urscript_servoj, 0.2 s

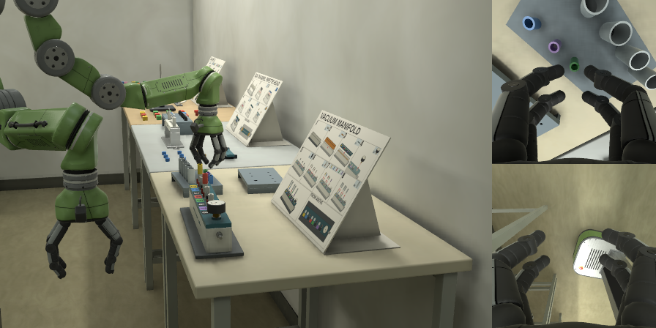R joints 43 -23 68 52 138 121 -100, 367 -461 934, 0 0 -100, -96 -27 0, 68, tips 18 -42 146, 18 42 146, -18 42 146, -18 -42 147. L joints 24 13 29 58 137 124 85, 526 390 928, 0 0 -100, -88 47 0, 23, tips 19 19 147, 18 -20 147, -18 -19 146, -18 19 146. Torso joints 842. Base. Camera 680 -1531 1384, -2 97 -23, 100 2 0
servoj([0.7447, -0.3943, 1.1893, 0.9128, 2.4154, 2.1105, -1.7409]) # right
rq_move(118) # right
set_thumb([0.018, -0.042, 0.146]) # right
set_index([0.018, 0.042, 0.146]) # right
set_middle([-0.018, 0.042, 0.146]) # right
set_ring([-0.018, -0.042, 0.147]) # right
servoj([0.4116, 0.2295, 0.5008, 1.0140, 2.3876, 2.1686, 1.4808]) # left
rq_move(208) # left
set_thumb([0.019, 0.019, 0.147]) # left
set_index([0.018, -0.020, 0.147]) # left
set_middle([-0.018, -0.019, 0.146]) # left
set_ring([-0.018, 0.019, 0.146]) # left
set_torso([0.842])
set_base([0.000, 0.000, 0.0000])

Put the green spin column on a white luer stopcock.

rq_move(117) # right
servoj([0.4115, 0.2409, 0.4634, 1.0057, 2.4199, 2.1156, 1.5122]) # left
set_base([0.000, 0.000, 0.0001])
